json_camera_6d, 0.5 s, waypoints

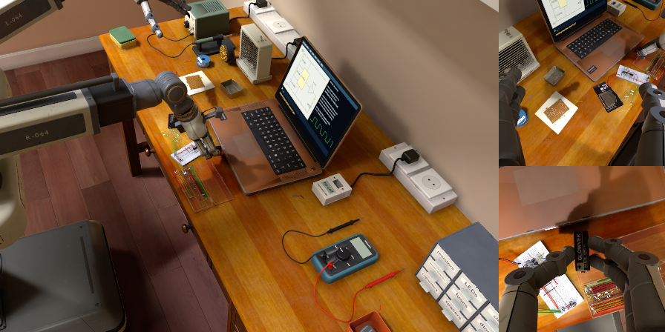R -105 -49 1296, 34 56 75, 19 74 -64, 12, tips 0 -15 145, 12 14 147, -12 14 146. L -223 -422 1346, 68 68 27, -41 66 -63, 126, tips 0 75 145, 12 -74 147, -12 -74 147. Camera 1004, 6 -67 -74
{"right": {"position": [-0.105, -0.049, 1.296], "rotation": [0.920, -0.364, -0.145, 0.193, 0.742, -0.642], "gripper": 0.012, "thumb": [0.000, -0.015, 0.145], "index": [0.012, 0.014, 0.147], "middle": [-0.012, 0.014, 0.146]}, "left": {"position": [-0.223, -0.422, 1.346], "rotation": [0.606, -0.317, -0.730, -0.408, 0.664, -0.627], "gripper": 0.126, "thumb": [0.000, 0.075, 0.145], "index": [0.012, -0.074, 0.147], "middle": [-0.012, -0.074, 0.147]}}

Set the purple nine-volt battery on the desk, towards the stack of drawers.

{"right": {"position": [-0.022, 0.093, 1.198], "rotation": [0.936, -0.182, -0.302, -0.070, 0.744, -0.664], "gripper": 0.000, "thumb": [0.000, -0.005, 0.142], "index": [0.012, 0.008, 0.144], "middle": [-0.012, 0.008, 0.144]}, "left": {"position": [-0.223, -0.422, 1.346], "rotation": [0.606, -0.316, -0.730, -0.408, 0.664, -0.627], "gripper": 0.126, "thumb": [0.000, 0.075, 0.145], "index": [0.012, -0.074, 0.147], "middle": [-0.012, -0.074, 0.147]}}
